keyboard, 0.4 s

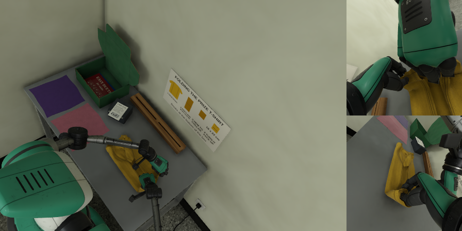R 130 1459 495, 12 99 5, -37 0 93, 0, tips 14 44 122, 21 57 126, 4 56 125, -13 51 122, -28 53 109. L 208 1456 572, 14 99 5, -84 9 53, 1, tips 16 -43 122, 21 -59 126, 4 -59 125, -12 -54 122, -27 -55 109. Base. Camera 1534, 16 82 54, 98 -19 0

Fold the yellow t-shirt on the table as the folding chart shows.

R> a22 r31 w24 k3 l1 L> a22 r31 w26 k1 l2 x1
